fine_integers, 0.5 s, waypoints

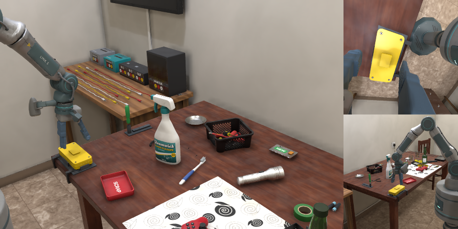R 434 -209 96, -11 13 -99, -67 72 17, 83. Base. Camera -770 -752 780, 90 9 -42, 8 -100 -5
43406,-20932,9581,11254,-28671,-2436,8307,0,0,0

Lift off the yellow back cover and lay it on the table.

43451,-20759,4472,11164,-28555,-2579,8308,0,0,0
